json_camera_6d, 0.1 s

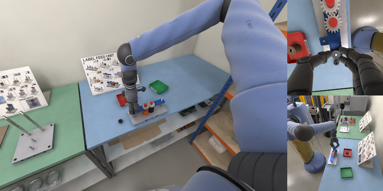R -70 81 732, 0 72 69, 24 67 -70, 20, tips 0 -21 176, 15 21 178, -15 21 178. Base. Camera 674, 0 -72 -70
{"arm": {"position": [-0.070, 0.081, 0.732], "rotation": [0.971, -0.163, 0.175, 0.239, 0.674, -0.699], "gripper": 0.020, "thumb": [0.000, -0.021, 0.176], "index": [0.015, 0.021, 0.178], "middle": [-0.015, 0.021, 0.178]}, "base": [0.000, 0.000, 0.000]}

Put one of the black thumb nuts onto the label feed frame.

{"arm": {"position": [-0.069, 0.081, 0.733], "rotation": [0.983, 0.126, -0.135, -0.185, 0.681, -0.708], "gripper": 0.005, "thumb": [0.000, -0.016, 0.174], "index": [0.015, 0.017, 0.176], "middle": [-0.015, 0.015, 0.176]}, "base": [0.000, 0.000, 0.000]}
